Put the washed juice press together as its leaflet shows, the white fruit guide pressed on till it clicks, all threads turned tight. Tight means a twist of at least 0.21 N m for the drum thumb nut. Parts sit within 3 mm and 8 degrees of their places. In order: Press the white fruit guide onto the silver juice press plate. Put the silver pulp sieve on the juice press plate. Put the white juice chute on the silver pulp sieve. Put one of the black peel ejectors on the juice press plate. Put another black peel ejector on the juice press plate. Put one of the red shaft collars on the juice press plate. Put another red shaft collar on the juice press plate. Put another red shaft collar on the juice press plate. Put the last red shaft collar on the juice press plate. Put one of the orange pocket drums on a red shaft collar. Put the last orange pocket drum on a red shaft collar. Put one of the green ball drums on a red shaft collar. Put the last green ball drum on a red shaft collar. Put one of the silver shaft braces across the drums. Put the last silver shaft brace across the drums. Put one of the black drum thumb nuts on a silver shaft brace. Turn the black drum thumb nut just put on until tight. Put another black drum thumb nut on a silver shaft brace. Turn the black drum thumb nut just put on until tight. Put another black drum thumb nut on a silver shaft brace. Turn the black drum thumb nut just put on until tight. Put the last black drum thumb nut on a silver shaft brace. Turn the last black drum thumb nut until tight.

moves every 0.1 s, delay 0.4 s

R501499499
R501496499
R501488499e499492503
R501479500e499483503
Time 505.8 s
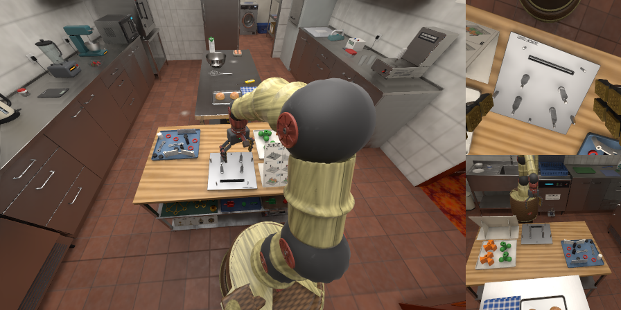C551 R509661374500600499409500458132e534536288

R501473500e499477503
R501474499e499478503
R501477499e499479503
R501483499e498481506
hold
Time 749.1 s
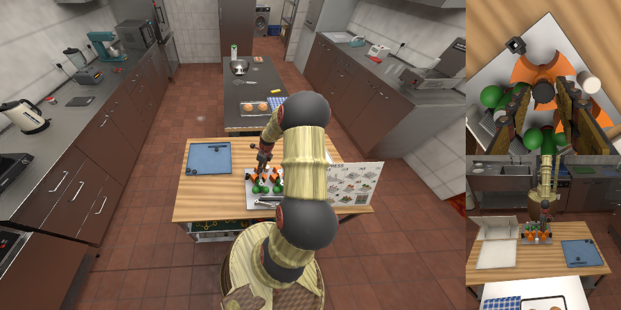C551 R547710385500600499548501587037e544558321

R500498499500442500500
R499498499500442500500
R499498499500442500500
R500498498500442500500
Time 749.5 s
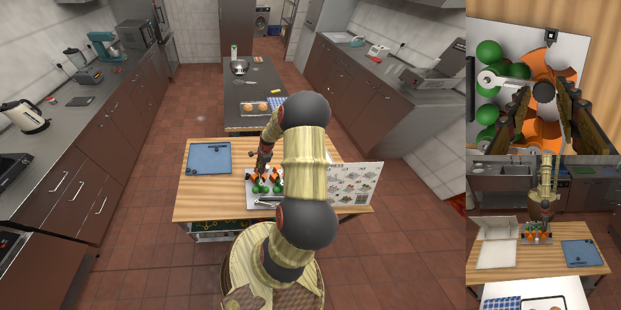C551 R547710385500600499470501595037e544558321

R500499498500442500500
R500499499500442500500
R499499499500442500500
R500498499500442500500
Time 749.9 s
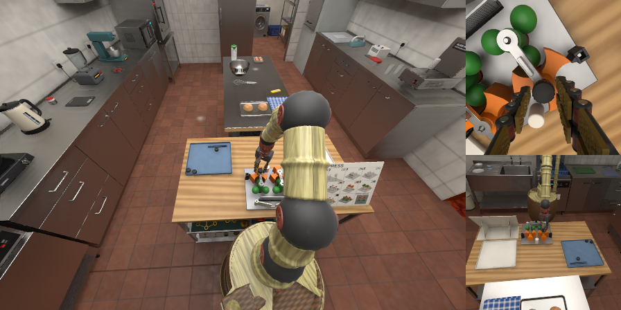C551 R547710385500600499410500544037e544558321

R500498499500442500500
R500498499500441500500
R499498499500441500500
R499498498501442500500
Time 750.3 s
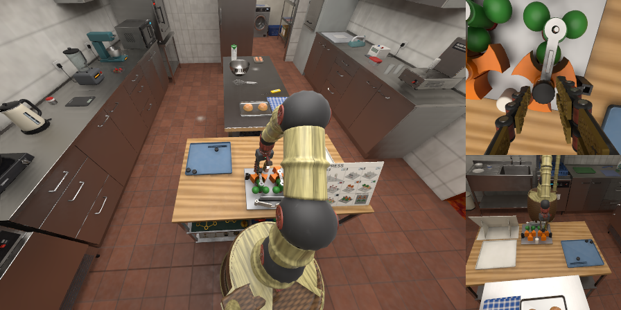C551 R547710385500600499406500466037e544558321

R500498498501442500500
R500499498500442500500
R500498499500442500500
R499499500500442500500
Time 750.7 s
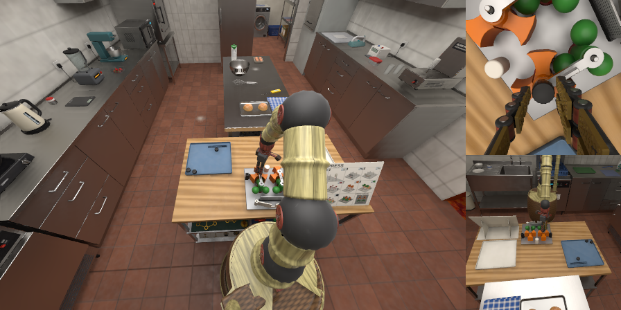C551 R547710385500600499460499408037e544558321

R500498499500442500500
R500498498500446500500
R500498498500464500500
hold
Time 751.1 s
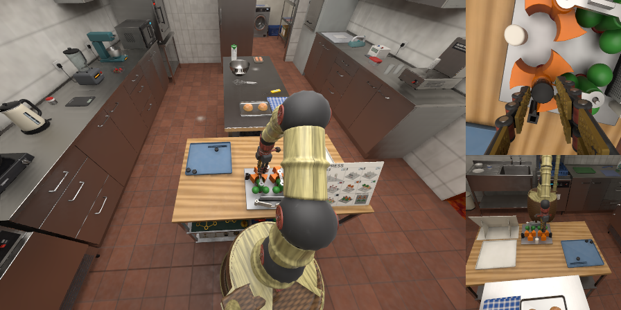C551 R547710385500600499539499408037e544558321

hold
hold
R499498499501500500463
hold
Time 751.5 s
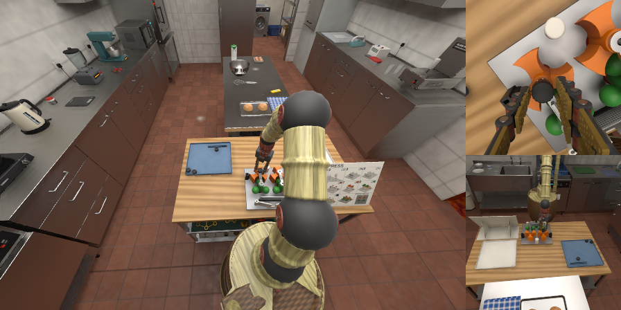C551 R547710385500600499589500455037e544558321

hold
hold
hold
hold
hold
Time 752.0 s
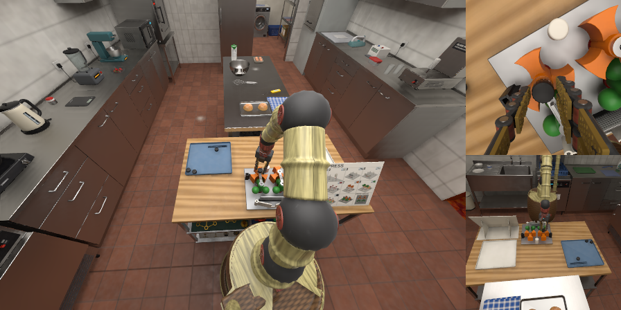C551 R547710385500600499590500457037e544558321

hold
R500499499500512500500
R500499499500534500500
R500499499500551500500
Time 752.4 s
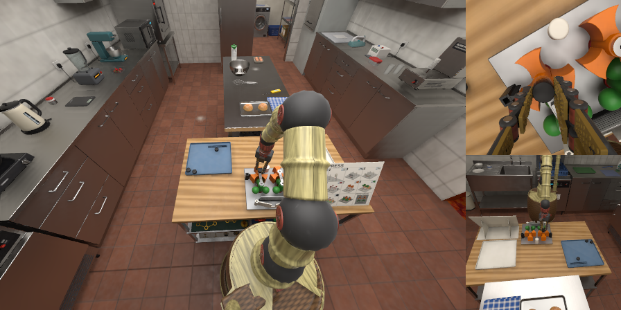C551 R547710385500600500590500457030e544558321

R501499499500557500500
R501499499500558500500
R501499498500558500500
R501499498500558500500
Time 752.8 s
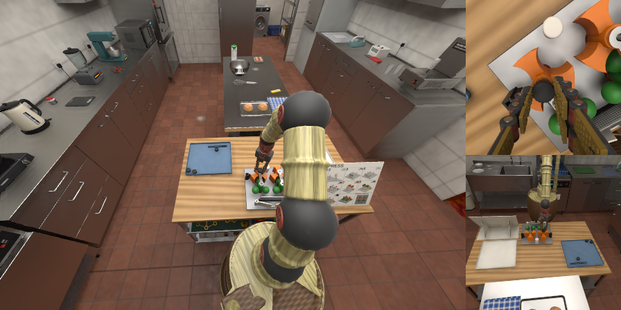C551 R547710385500600499580500440030e544558321

R501499498500558500500
R501499498500558500500
R501499498500559500500
R500499498500559500500
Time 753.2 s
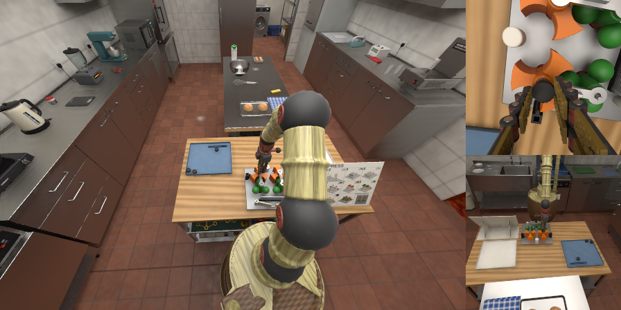C551 R547710385500600499513499401030e544558321

R500499498500558500500
R500499498500558500500
R500499498500558500500
R500499498500558500500
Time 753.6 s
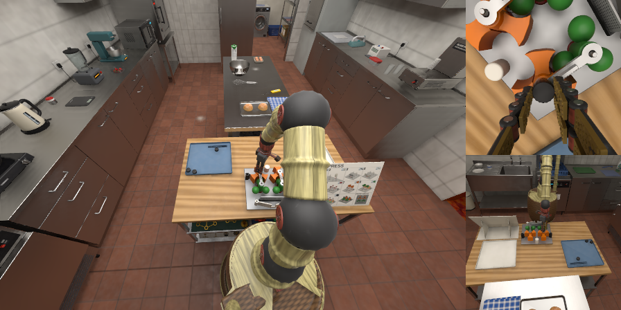C551 R547710385500600499437499422030e544558321

R500499498500558500500
R500499498500559500500
R500499498500559500500
R500499498500558500500
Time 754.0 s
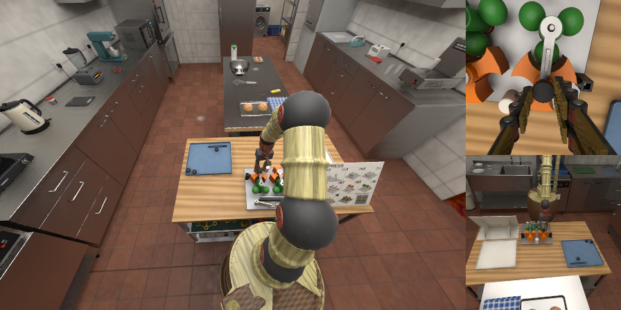C551 R547710385500600499400500492030e544558321

R499499498500558500500
R499499498500558500500
R499499498500558500500
R499499498500558500500
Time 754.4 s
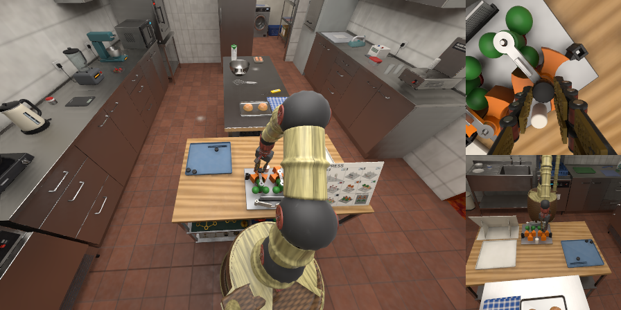C551 R547710385500600499426500567030e544558321

R499499498500558500500
R499499499500558500500
R500499499500558500500
R500499499500559500500
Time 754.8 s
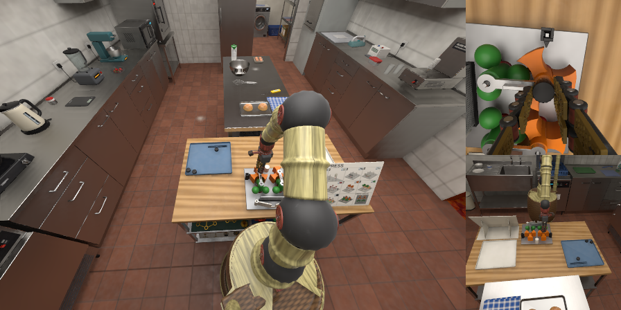C551 R547710385500600499497501600030e544558321

R500499499500559500500
R500499499500546500500
R500499499500524500500
R500499499500507500500
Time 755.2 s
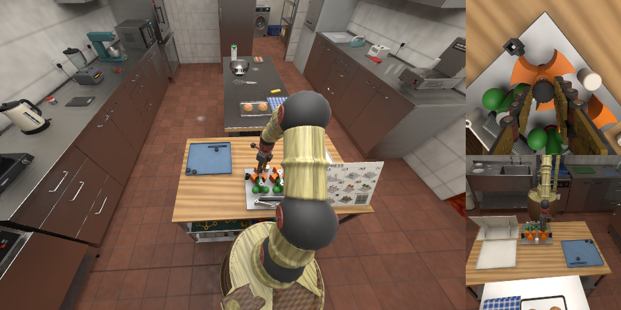C551 R547710385500600499570501572030e544558321

R500499499500501500500
hold
R500499499500500500510
R500499499500500500507
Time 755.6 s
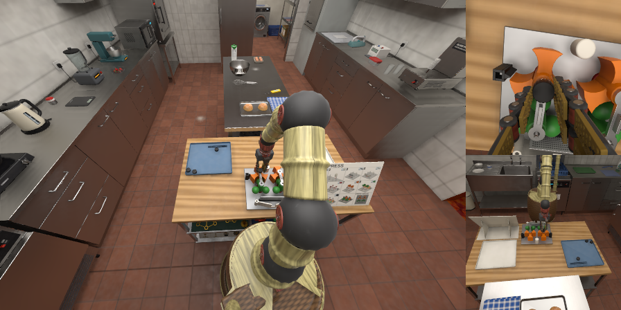C551 R547710385500600499598500518030e544558321

hold
hold
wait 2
R500498499500496500500
R500498498500478500500
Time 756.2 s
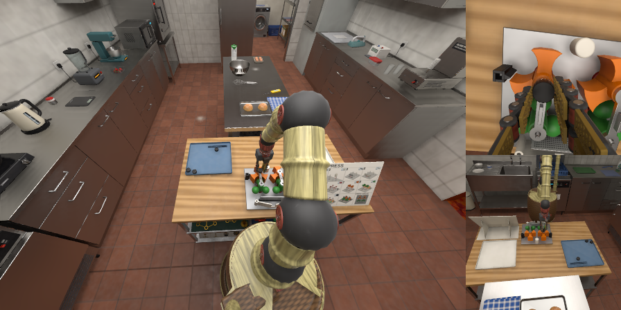C551 R547710385500600499599500517031e544558321

R500498498500457500500
R499498498500444500500
R499497499500442500500
R499498499500442500500
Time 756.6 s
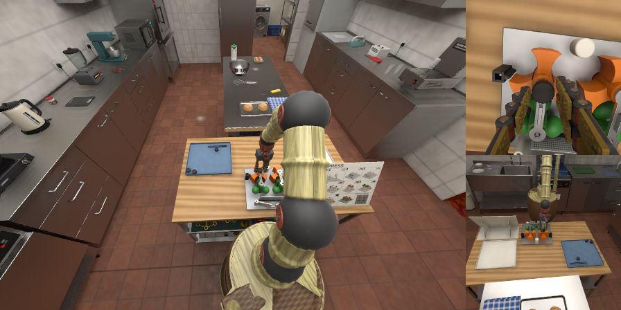C551 R547710385500600499598500519037e544558321

R500498499500442500500
R500498499500442500500
R500498499500442500500
R500498499500442501500
